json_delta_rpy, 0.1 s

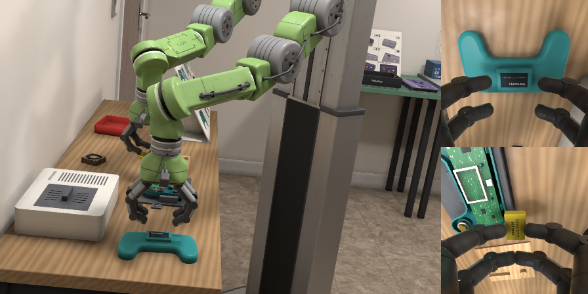R 419 -53 876, -14 -14 -98, 71 -70 0, 17, tips 18 -15 131, 18 18 131, -18 6 131, -18 -6 131. L 578 275 855, -2 -2 -100, 84 -55 0, 48, tips 18 32 131, 18 -32 131, -18 -32 131, -18 32 131. Base. Camera 1200 1224 1380, -59 -75 -30, -80 59 11

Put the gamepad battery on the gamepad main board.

{"right": {"position": {"x": -3.1, "y": 16.7, "z": -2.2}, "rotation": {"roll": 0.2, "pitch": -0.1, "yaw": 2.1}, "grip": 0.01}, "left": {"grip": 0.39}}
